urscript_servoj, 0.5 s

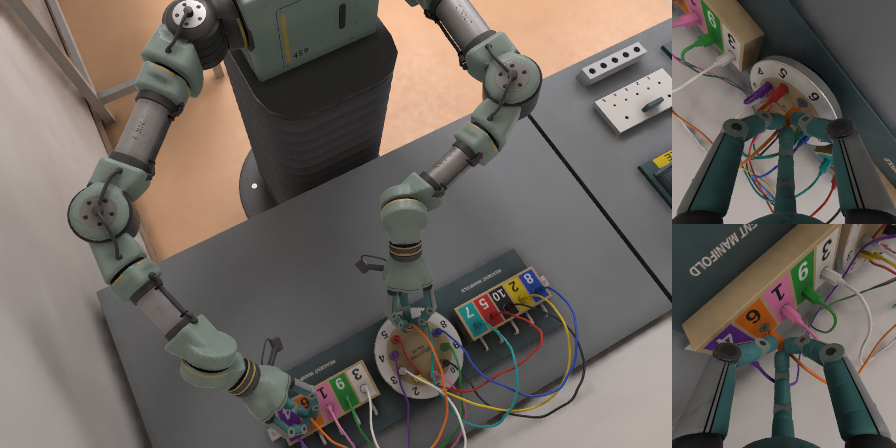R joints 85 52 -100 68 123 -34 -21, 712 -350 913, 65 38 -66, 57 34 75, 7, tips 0 -16 146, 9 2 143, -8 2 144. L joints 91 4 -109 84 62 -64 100, 654 -98 914, 68 -25 -69, -65 24 -72, 7, tips 0 17 147, 9 -1 143, -8 -1 143. Torso joints 343. Base. Camera 716 -299 1868, -30 17 -94, 48 88 0
servoj([1.4873, 0.9070, -1.7538, 1.1932, 2.1533, -0.5949, -0.3582]) # right
rq_move(243) # right
set_thumb([0.000, -0.016, 0.146]) # right
set_index([0.009, 0.002, 0.143]) # right
set_middle([-0.008, 0.002, 0.144]) # right
servoj([1.5968, 0.0733, -1.9025, 1.4596, 1.0753, -1.1173, 1.7419]) # left
rq_move(243) # left
set_thumb([0.000, 0.017, 0.147]) # left
set_index([0.009, -0.001, 0.143]) # left
set_middle([-0.008, -0.001, 0.143]) # left
set_torso([0.343])
set_base([0.000, 0.000, 0.0000])

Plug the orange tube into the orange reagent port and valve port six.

servoj([1.4492, 0.8985, -1.7331, 1.1714, 2.1607, -0.5817, -0.3927]) # right
rq_move(255) # right
set_thumb([0.000, -0.015, 0.146]) # right
set_index([-0.003, -0.001, 0.136]) # right
set_middle([0.004, -0.001, 0.137]) # right
servoj([1.5672, 0.0678, -1.9073, 1.4438, 1.0438, -1.1089, 1.7459]) # left
rq_move(255) # left
set_thumb([0.000, 0.014, 0.146]) # left
set_index([-0.004, 0.002, 0.135]) # left
set_middle([0.005, 0.002, 0.134]) # left
set_base([0.000, 0.000, 0.0003])
